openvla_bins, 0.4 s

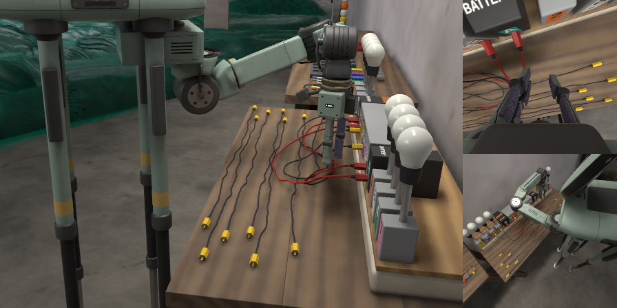R 221 -3 1198, -1 93 37, -42 33 -85, 34. Base. Camera 588, 2 -93 -37

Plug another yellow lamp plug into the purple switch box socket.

102 146 102 127 179 148 73 128 128 128
